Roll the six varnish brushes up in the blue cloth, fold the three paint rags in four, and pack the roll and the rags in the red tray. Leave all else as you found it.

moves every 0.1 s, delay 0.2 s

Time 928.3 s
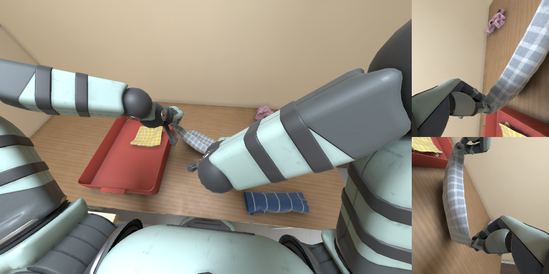C555 R518607304524597498510500600000t513537605i516545606m504535603r492536547e543509269 L467607340469593522442500419000t513465606i520456606m505462605r492464547e418521285 E505555

hold
hold
L501499499
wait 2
R501504499500499500500 L499503496500498500500
R501509499500498500500 L497508494500497500500
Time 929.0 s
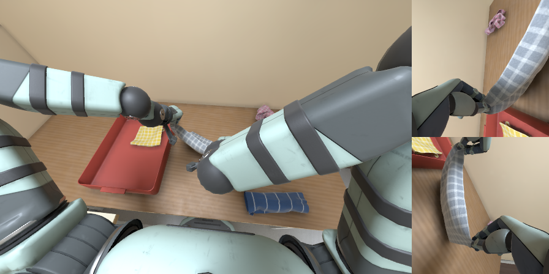C555 R518606304524597498510500600000t513537605i516545606m504535603r492536547e543509269 L467606340469593522442500419000t513465606i520456606m505462605r492464547e417521285 E505555

R502511500500497500500 L497511493500497500500
R502512500500496500500 L497512493500496500500
R502513500500496500500 L497512494501496500500
R501514500500496500500 L498513495501496500500e504507510
R501515499 L500514497
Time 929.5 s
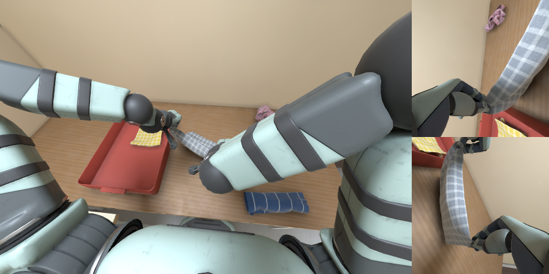C555 R518611304524597498505500600000t513537605i516545606m504535603r492536547e542511271 L465611338469593520446500416000t514465606i520456606m505462605r492464547e419521286 E505555

R501515499e495511512 L500515498500499500500
R501514499e494512512 L501514499
R501513500 L501514499
R501512499 L501512499
R501511498 L501510499
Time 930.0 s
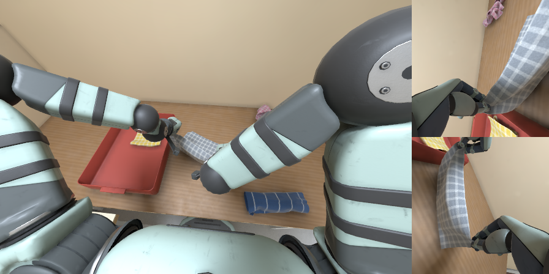C555 R519619305525597499502501600000t513537605i516545606m504535603r492536547e538516277 L465619337468593519449500414000t514465606i520456606m505462605r492464547e421525291 E505555

R501506499 L501506499
hold
L501499499
hold
hold
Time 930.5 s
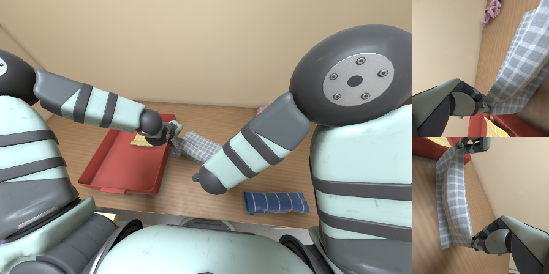C555 R519624305525597499502500600000t513537605i516545606m504535603r492536547e535519279 L465624337468593519449501414000t514465606i520456606m505462605r492464547e423528294 E505555

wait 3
R503501503500499500500 L504500503499500501500
R505502507499499501500 L506501507498500501500
R506503510 L508503510498500501500
R507504511498500500500 L508504510498500501500
R507505510 L507504510498500501500
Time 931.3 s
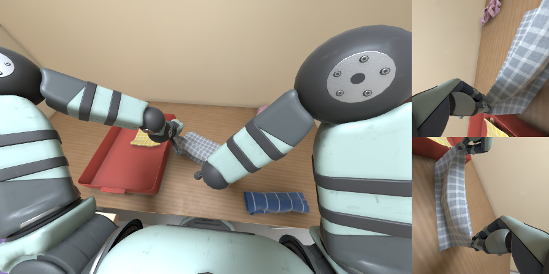C555 R520624307524597498501501600000t513537605i516545606m504535603r492536547e537519281 L466624339467593518450498414000t514465606i520456606m505462605r492464547e424528295 E505555

R507505510498499500500 L507505510498500502500
R507505511496499501500 L508506511497500503500
R508507511495500501500 L509507511495500503500
R508509512494500500500 L509508511494500503500
R507510511493500500500 L507510511493500504500
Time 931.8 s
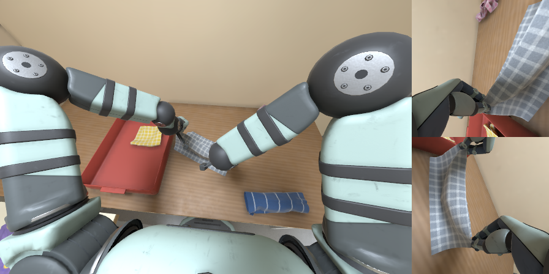C555 R523627314524597493500507600000t513537605i516545606m504535603r492536547e544522285 L470628345463592512450492414000t514465606i520456606m505462605r492464547e430531299 E505555

R506510511494500500500 L506511511494500504500
R506511510494500500500 L507511510494500503500
R506512510494500500500 L507512509494500503500
R506513509494500500500 L506513509494500504500
R506514508494500500500 L506513509494500504500
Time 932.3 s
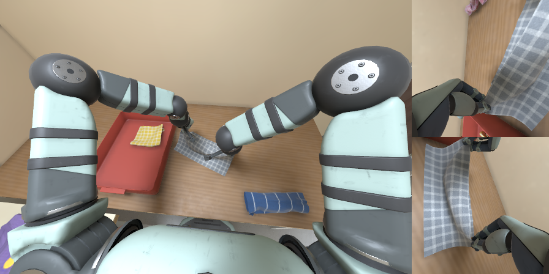C555 R527634320524595481500519598000t513537605i516545606m504535603r492536547e551527289 L474634351458591501451478416000t514465606i520456606m505462605r492464547e439535303 E505555

R505513508494500500500 L506513508495500503500
R504513507495500500500 L505513507495500503500
R503513506496500500500 L504513505495500503500
R504513505497500500500 L503513504496500502500
R503513505497500500500 L503513504497500502500
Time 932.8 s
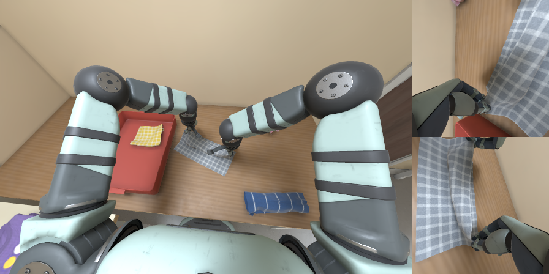C555 R529641324524593471500530595000t513537605i516545606m504535603r492536547e553534294 L476641356451587491453465419000t514465606i520455606m505462605r492464547e448542307 E505555

R502512504497500500500 L502512504498500502500
R502511503497500500500 L502512503498500501500
R502511502498500500500 L502511503498500501500
R502510502498500500500 L502510502498500501500
R501506501 L501505500499500501500
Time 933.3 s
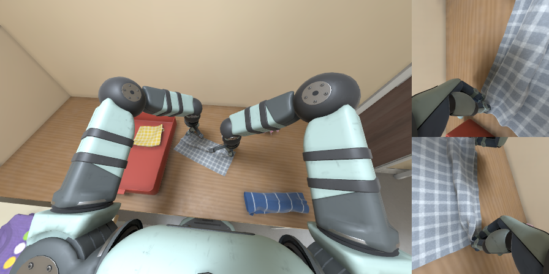C555 R531648327524591465500536593000t513537605i516545606m504535603r492536547e553540297 L478649358449585486454459421000t514465606i520455606m505462605r492464547e454549310 E505555

hold
hold
L500499499
hold
hold
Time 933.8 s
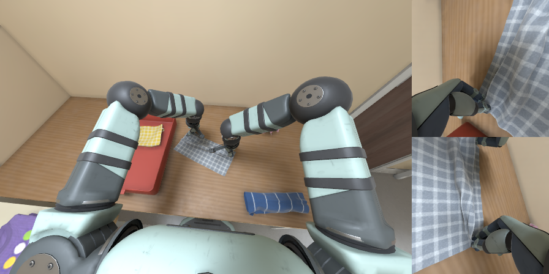C555 R531651327524590464500537593000t513537605i516545606m504535603r492536547e553542298 L478651359448584485454458422000t513465606i520455606m505462605r492464547e456552310 E505555

R500494498 L499494498
R499488496501500500500 L498488496
R498485495 L497485495501500499500e491492499
R498485494501500500500e505492496 L497485494
R497485494 L496484495501500499500
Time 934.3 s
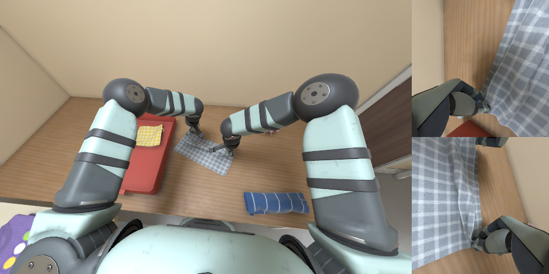C555 R531648326524590464500537593000t513537605i516545606m504535603r492536547e553540297 L478648358448584485454458422000t513465606i520455606m505462605r492464547e455550309 E505555

R497485494501500500500 L497485494
R497484493 L496484493501500499500
R497484491501500500500 L496484492
R496484491502500500500 L495484491502500499500
R495484490502500500500 L495485490
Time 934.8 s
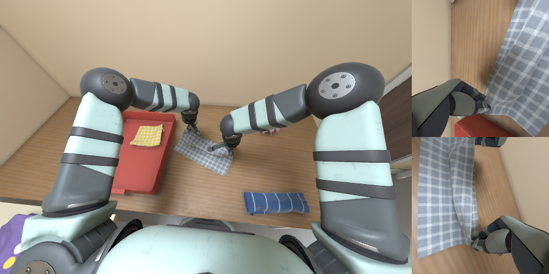C555 R529639324524591466500535594000t513537605i516545606m504535603r492536547e555534294 L475639355449585487453460421000t514465606i520455606m505462605r492464547e450543308 E505555

R495484489502500500500 L494484489502500499500
R494484488502500500500 L493483488503500499500
R493484486503500500500 L492484487503500499500
R492485485503500500500 L493485485502500498500
R492488485503500500500 L493487484502500498500
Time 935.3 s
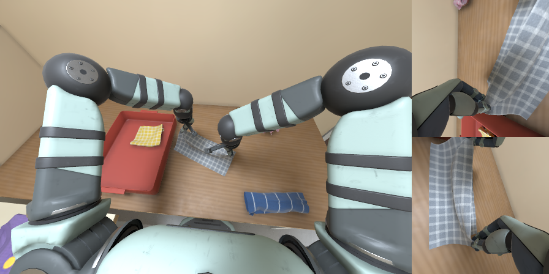C555 R526631318524592470500531595000t513537605i516545606m504535603r492536547e554527289 L472631350451587491453465419000t514465606i520455606m505462605r492464547e443535304 E505555

R492490485 L492489485503500498500
R492492484502500500500 L491492484503500499500
R492495483502500500500 L491495483502500499500
R491496482502500500500 L491496483501500499500
R491497483502500500500 L491497483501500499500e485498495
